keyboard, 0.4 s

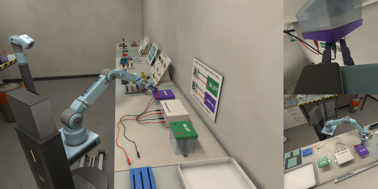R 97 660 1445, 81 32 -49, 51 0 86, 22. Base. Camera 749, -1 44 90, 100 2 0

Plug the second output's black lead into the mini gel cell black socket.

> a24 r10 s1 i3 e8 j2
